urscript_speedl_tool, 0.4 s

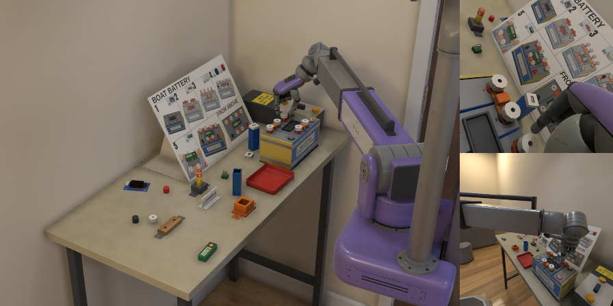R 188 1105 2171, 0 100 1, -100 0 -1, 9, tips 14 26 122, 16 68 123, 7 32 70, -7 29 65, -17 31 57. Base. Camera 1245, 0 50 86, 100 0 0

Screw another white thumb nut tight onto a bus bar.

speedl(in_tool([-0.001, 0.000, 0.008, 0.03, 0.00, -1.60]), a=5)
rq_move(241)
set_thumb([0.002, 0.014, 0.000])
set_index([-0.002, -0.003, 0.000])
set_middle([-0.002, 0.011, 0.041])
set_ring([-0.002, 0.007, 0.036])
set_little([-0.003, 0.005, 0.032])
set_base([0.000, 0.000, 0.000])
